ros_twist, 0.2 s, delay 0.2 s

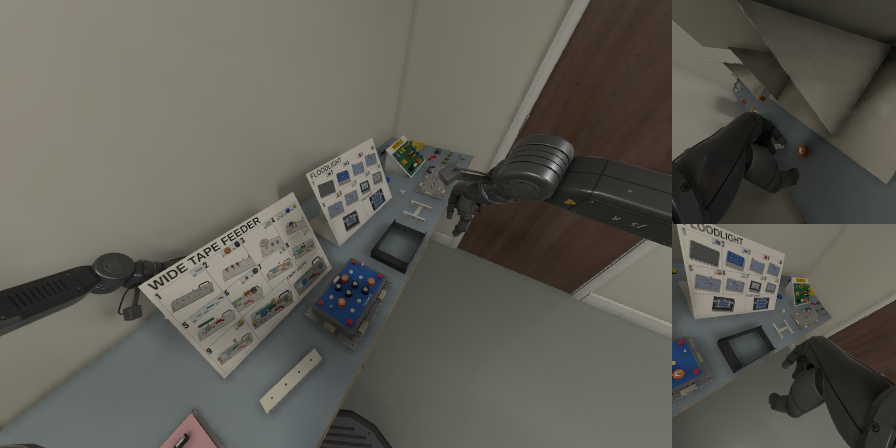R 488 -241 303, 0 0 -100, 100 -5 0, 27, tips 15 17 124, 15 76 126, 7 43 74, -10 41 66, -21 39 60. L 425 436 65, 24 6 -97, -57 82 -10, 26, tips 15 -18 124, 15 -75 125, 6 -44 74, -10 -40 66, -21 -39 60. Base. Head 4 42. Camera 75 7 653, 74 5 -67, 7 -100 0

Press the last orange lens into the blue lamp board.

right_twist: {linear: {x: 0.002, y: 0.000, z: -0.001}, angular: {x: 0.00, y: 0.00, z: 0.00}}
right_gripper: {position: 0.028}
right_thumb: {thumb_x: 0.000, thumb_y: 0.000, thumb_z: 0.000}
right_index: {index_x: 0.000, index_y: 0.000, index_z: 0.000}
right_middle: {middle_x: 0.000, middle_y: 0.000, middle_z: 0.000}
right_ring: {ring_x: 0.000, ring_y: 0.000, ring_z: 0.000}
right_little: {little_x: 0.000, little_y: 0.000, little_z: 0.000}
left_twist: {linear: {x: 0.014, y: -0.018, z: -0.026}, angular: {x: -0.05, y: 0.06, z: 0.04}}
left_gripper: {position: 0.026}
left_thumb: {thumb_x: 0.000, thumb_y: 0.000, thumb_z: 0.000}
left_index: {index_x: 0.000, index_y: 0.000, index_z: 0.000}
left_middle: {middle_x: 0.000, middle_y: 0.000, middle_z: 0.000}
left_ring: {ring_x: 0.000, ring_y: 0.000, ring_z: 0.000}
left_little: {little_x: 0.000, little_y: 0.000, little_z: 0.000}
cmd_vel: {linear: {x: 0.000, y: 0.000}, angular: {z: 0.00}}
head: {pan: 0.00, tilt: 0.00}
